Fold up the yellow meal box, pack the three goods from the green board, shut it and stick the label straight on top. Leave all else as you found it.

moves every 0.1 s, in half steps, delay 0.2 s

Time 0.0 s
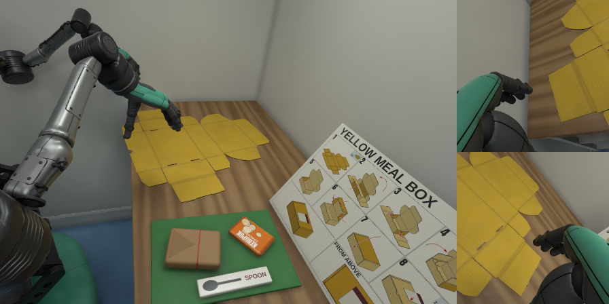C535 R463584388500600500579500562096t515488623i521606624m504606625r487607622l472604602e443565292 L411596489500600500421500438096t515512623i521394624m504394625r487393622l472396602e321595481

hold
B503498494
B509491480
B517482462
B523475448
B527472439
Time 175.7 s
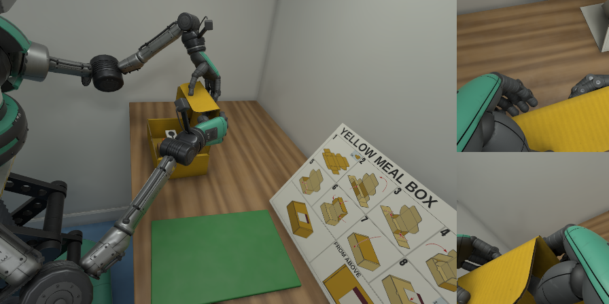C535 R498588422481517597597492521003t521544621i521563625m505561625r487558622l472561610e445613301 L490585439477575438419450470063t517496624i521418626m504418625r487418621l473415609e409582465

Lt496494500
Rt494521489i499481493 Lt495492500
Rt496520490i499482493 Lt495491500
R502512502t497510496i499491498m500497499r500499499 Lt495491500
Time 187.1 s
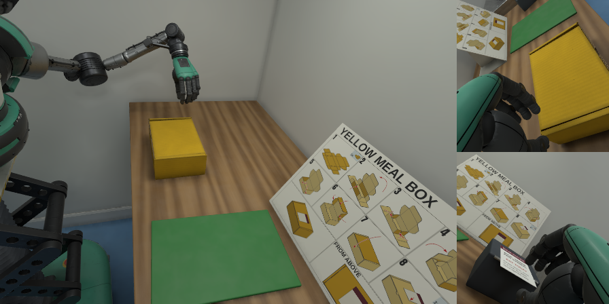C535 R508609263563568536559427534032t515523625i521570626m504570625r487571622l473573610e396618274 L470597464504600494455507589030t515475624i521431625m504430625r487430622l473428610e387588480

L500498500
hold
R510504503500498500500
R533518507500496500500
R551526513500494500500e539492494
R550522519
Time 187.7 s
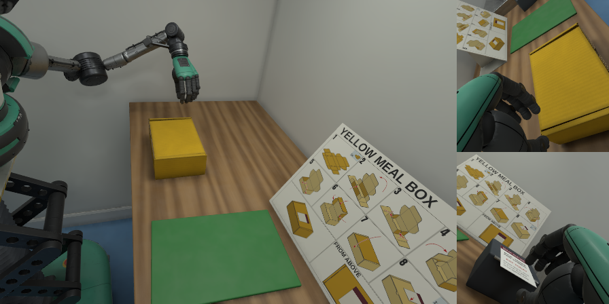C535 R509609263563568537559427535032t515523625i521570626m504570625r487571622l473573610e396618274 L470597464504600494454507589030t515475624i521431625m504430625r487430622l473428610e387587481

R540512520500498500500
R532504521
R526500519
hold
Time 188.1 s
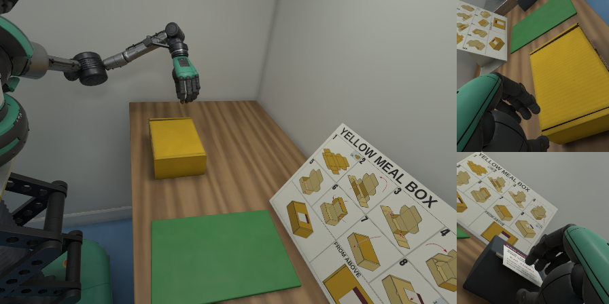C535 R520614267562568539558427536032t515523625i521570626m504570625r487571622l473573610e405617273 L470597464504600494455507589030t515475624i521431625m504430625r487430622l473428610e387587480

hold
hold
Rt500506500i500495500m500495500r500495500l500496500
hold
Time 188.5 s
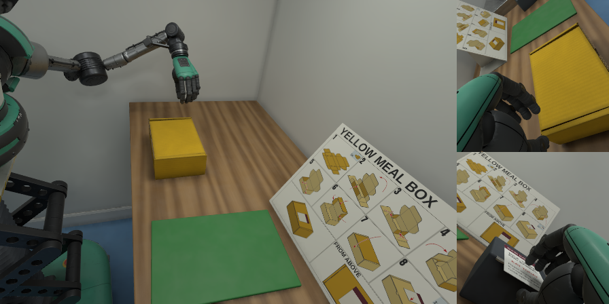C535 R522614269562568539558427536032t515523625i521570626m504570625r487571622l473573610e406617273 L470597464504600494455507589030t515475624i521431625m504430625r487430622l473428610e387587480

Rt500506500i500494500m500495500r500495500l500495500
Rt500505500i500494500m500495500r500495500l500495500
Rt500505500i500494500m500495500r500495500l500494500
Rt500505500i500494500m500495500r500494500l500494499
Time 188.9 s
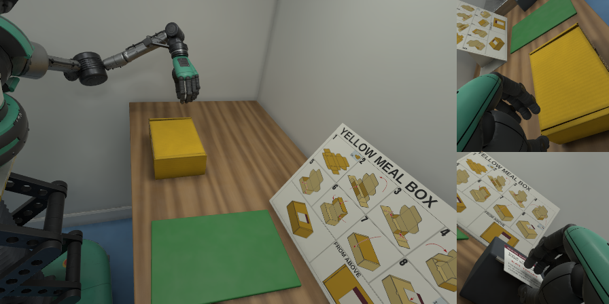C535 R522614269562568539558427536019t515530625i521563626m504564625r487565622l472567610e406617273 L470597464504600494454507589030t515475624i521431625m504430625r487430622l473428610e387587480

Rt500505500i500494500m500495500r500494500l500494499
Rt500505500i500494500m500495500r500494500l500494500
Rt500505500i500494500m500494500r500494500
Rt500506499i499499499m500494499r500494500l500495500
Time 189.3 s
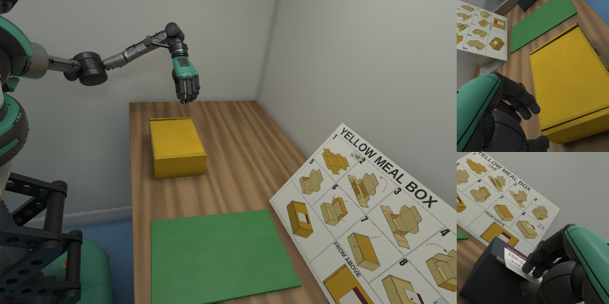C535 R522614269562568539558427536008t515535625i521557626m504558626r487558622l472560609e406617273 L470597464504600494455507589030t515475624i521431625m504430625r487430622l473428610e387587480

Rt500504499i499496499m500498499r500494500l500493500
Rt501509497i499493497m501497498r500497499
Rr501497499
R502504500t502509497i500493498m500497499
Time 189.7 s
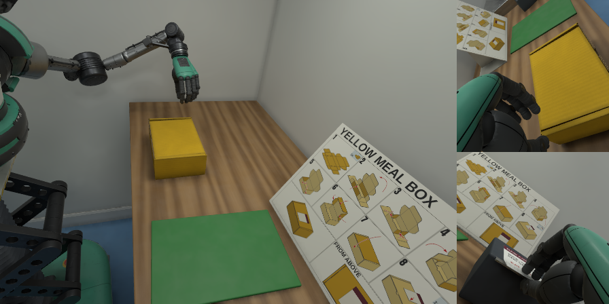C535 R522613269562568539557427536004t514537625i521556626m504556626r487553623l472553609e406617273 L470597464504600494455507589030t515475624i521431625m504430625r487430622l473428610e387587480

Ri500492498
Rt501508497m500496498r500497498
Rt501509497i499491497r500496498
R502500502t501510497
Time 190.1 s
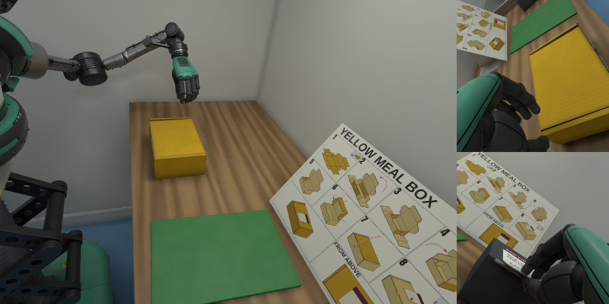C535 R522613269563568539557426536000t515540624i522554626m504555625r487552622l472551609e406617273 L470597464504600494454507589030t515475624i521431625m504430625r487430622l473428610e387587480

R506488505t501511496i499491496r501497499
R511472507t502512496i499490496
R515456507t502512496
R515446509i499493497r500498499
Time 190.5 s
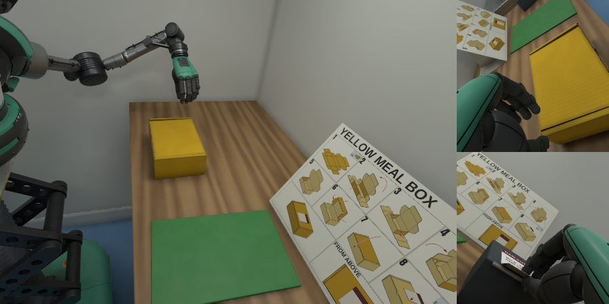C535 R523611269562568539558427536000t515541624i521552625m504553624r487552622l472551609e407616273 L470597464504600494455507589030t515475624i521431625m504430625r487430622l473428610e387587480

R515444509i499492497
R517442510t501510496m500497499
R517440510e516474477
R517436512
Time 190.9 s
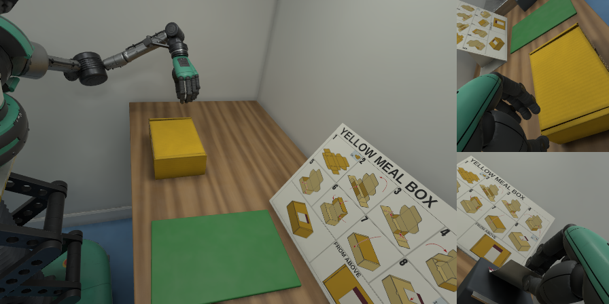C535 R527599272562568539558427536000t515542623i521552626m504554625r488549621l472551609e411612269 L470597464504600494455507589030t515475624i521431625m504430625r487430622l473428610e387587480

R519430512
R522432524
R527456557500504498500
R526478587500508498500
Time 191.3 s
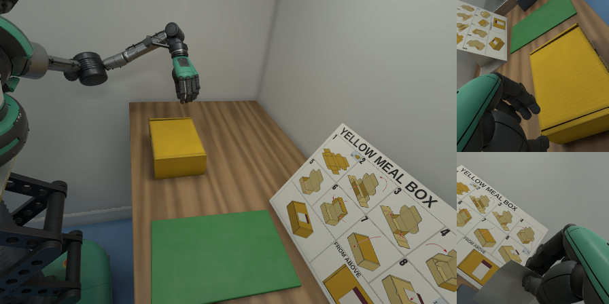C535 R531585275562568539558427536000t515542623i521552625m504554625r488549621l472551609e415606265 L470597464504600494455507589030t515475624i521431625m504430625r487430622l473428610e387587480

R512490606e494498495
R497492614500506498500
R489496615
R485496615500504498500
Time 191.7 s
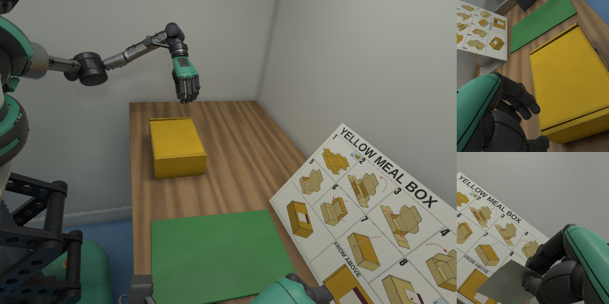C535 R534582295564568536559427534000t515542623i521552625m504554625r488549621l472551609e415605263 L470597464503600494454507589030t515475624i521431625m504430625r487430622l473428610e388587481

R481498613500504500500
R477498614502504500500
R473496612502504500500
R471496612
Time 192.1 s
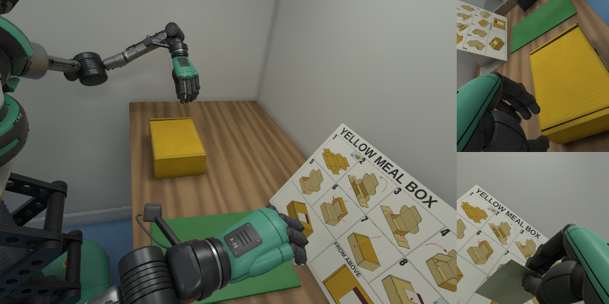C535 R531582316565568534560427532000t515542623i521552625m504554625r488549621l472551609e416605264 L470597464504600494455507589030t515475624i521431625m504430625r487430622l473428610e387587481

R470496610500504500500
R466496609
R462496609500504498500
R458498607500504498500
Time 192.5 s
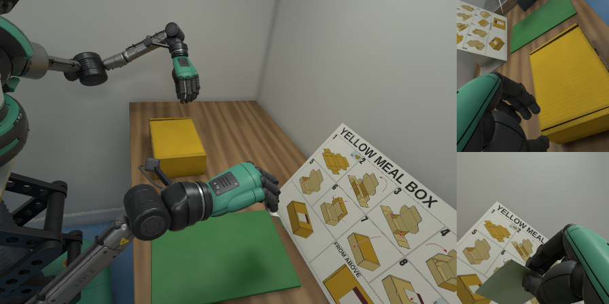C535 R524582343565569532562427530000t515542623i521552625m504554625r488549621l472551609e422614276 L470597464504600494455507589030t515475624i521431625m504430625r487430622l473428610e387587481

R454498602500504500500
R449498600500504500500
R443498597500506500500
R441498597500506500500
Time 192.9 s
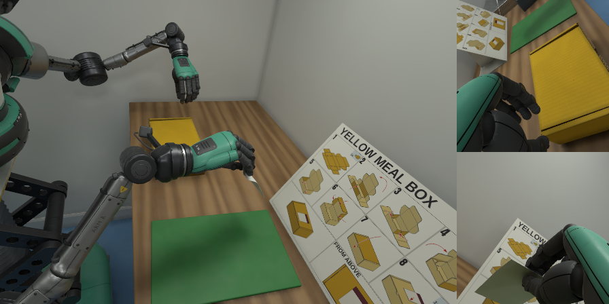C535 R515582364567568530562427528000t515542623i521552625m504554625r488549621l472551609e426622293 L470597464504600494455507589030t515475624i521431625m504430625r487430622l473428610e387587481

R439498595500506500500
R437500595500506500500
R435500594500506500500e499508578
R435500594500506500500e523492556
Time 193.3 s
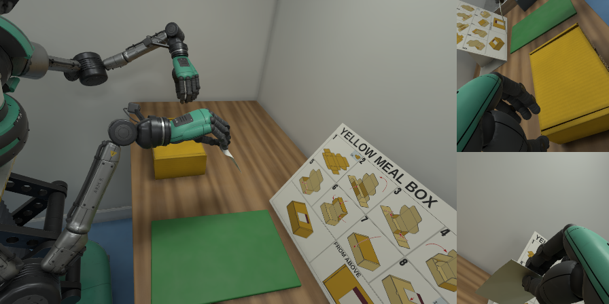C535 R502582385568568527564427525000t515542623i521552625m504554625r488549621l472551609e426627311 L470597464504600494455507589030t515475624i521431625m504430625r487430622l473428610e388587481

R435502594500506500500e546478542
R435504594500506500500e556468545
R437506595500504500500e557462558 L500500500
R439506593500504500500t501509497e546464567
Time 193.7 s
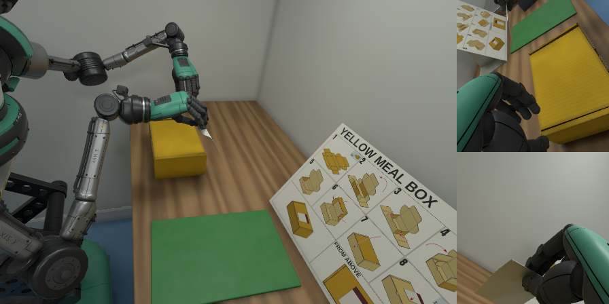C535 R490583402569568523564427522000t515542623i521552625m504554625r488549621l472551609e430625320 L470597464504600494454507589030t515475624i521431625m504430625r487430622l473428610e387587480

R445510589e517476574
R450514584e491486573
R452520582e480492566
R460520567e491486551
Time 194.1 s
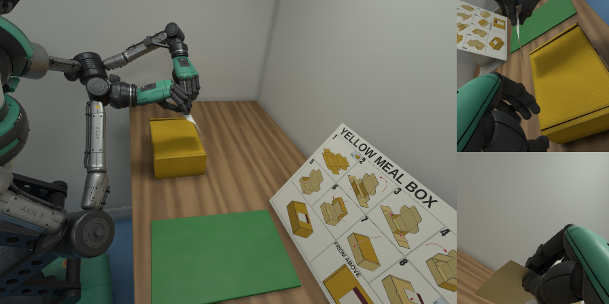C535 R479585421570568521565426520000t515541623i521552625m504553625r488549621l472551609e439618334 L470597464503600494455507589030t515475624i521431625m504430625r487430622l473428610e387588481

R479510536e502488526
R495502510e503494506
R500500500
hold
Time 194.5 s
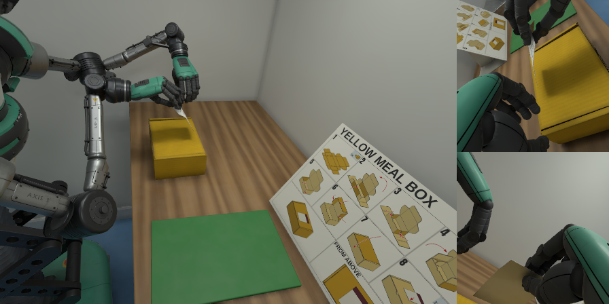C535 R472588432570568521565427520000t515541623i521552625m504553625r488549621l472551609e437616344 L470597464504600494455507589030t515475624i521431625m504430625r487430622l473428610e387587481

R500510498502502502500 L503502486
R500530496506506503500 L516506453
R493546491508508499500 L529510422
R473550485509504493500 L533514409
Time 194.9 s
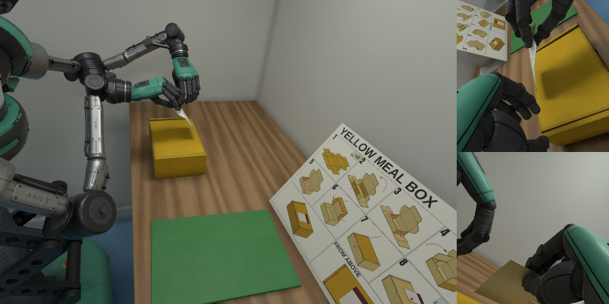C535 R472591432570568521566427518000t515541623i521552625m504553625r488549621l472551609e436617343 L472597460504600494454507589030t515475624i521431625m504430625r487430622l473428610e389588479

R457552484507502487500 L530518410
R455556488506500482500e487518465 L526520418500500500500
R461558490506500482500e491514467 L523522428
R471558491505500484500e492512473 L520526436
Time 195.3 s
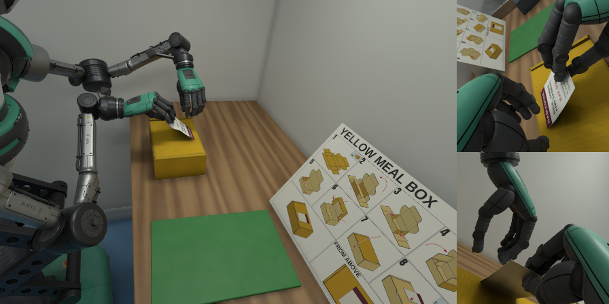C535 R465602429576561523560421512000t515541623i521552625m504554625r488549621l472551609e432622337 L478601442503600494454507589030t515475624i521431625m504430625r487430622l473428610e395592474

R480548494503500488500 L515532447
R492526497 L507540471
R498506500500500498500 L503538492
L500524502
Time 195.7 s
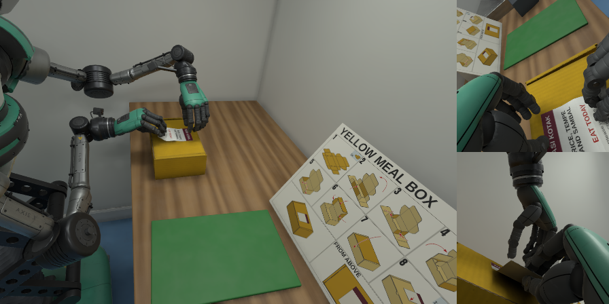C535 R461611428581553525552415510000t515541623i521552625m504554625r488550621l472551609e431623333 L481607432503600494454507589030t515475624i521431625m504430625r487430622l473428610e397594470

hold
hold
hold
L498502500
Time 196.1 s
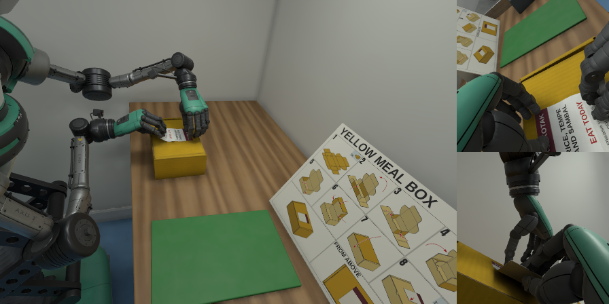C535 R461611428581553525552415510000t515541623i521552625m504554625r488550621l472551609e431624333 L482611432503600494454507589030t515475624i521431625m504430625r487430622l473428610e396596469

L498508500
L500512500
L500516500
L500518498t500501500
L500520498
